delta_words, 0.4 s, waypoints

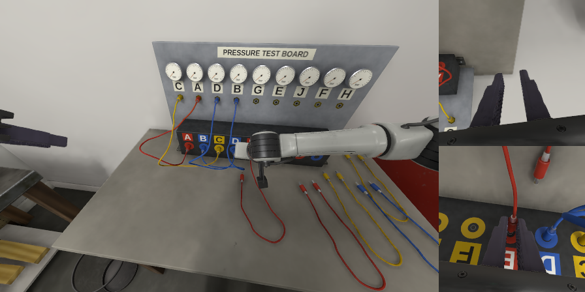R 125 417 404, 9 77 63, -99 0 14, 14. L -394 223 262, -4 77 64, -100 0 -6, 26. Base. Head -4 42. Camera 486, 0 67 74, 100 0 0

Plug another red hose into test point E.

R right 4 up 1 away 18 tipaway 0 close 14 L right 0 B500500500 E500500
